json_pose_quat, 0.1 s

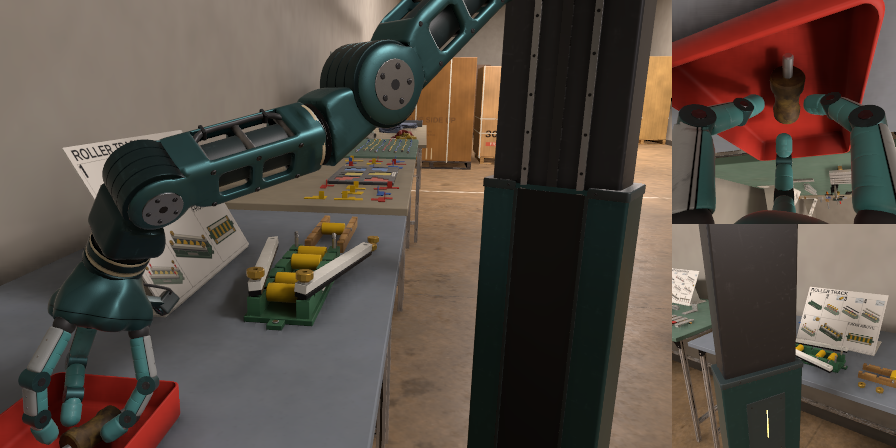R 630 -200 38, 37 9 -93, 24 95 19, 46, tips 0 -31 152, 27 16 152, -27 16 153. Base. Camera 836 294 349, -75 -62 -23, -64 77 0
{"arm": {"position": [0.630, -0.200, 0.038], "rotation": [0.178, 0.139, 0.971, 0.073], "gripper": 0.046, "thumb": [0.000, -0.031, 0.152], "index": [0.027, 0.016, 0.152], "middle": [-0.027, 0.016, 0.153]}, "base": [0.000, 0.000, 0.000]}

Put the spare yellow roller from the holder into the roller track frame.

{"arm": {"position": [0.629, -0.199, 0.039], "rotation": [0.178, 0.139, 0.971, 0.074], "index": [0.027, 0.015, 0.152]}}
